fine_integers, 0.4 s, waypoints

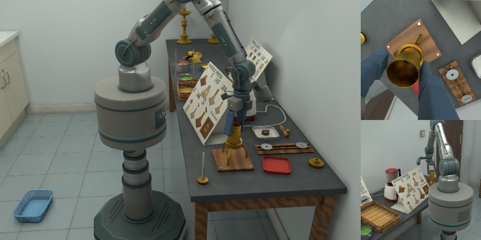R 550 -138 149, 0 0 -100, 48 88 0, 63. Base. Camera 699 -1405 825, -27 85 -45, 95 30 -1
55049,-13804,14866,-7834,-30414,7,6276,0,0,0

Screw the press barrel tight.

53148,-13707,14921,3608,-31137,-101,6275,2,3,0
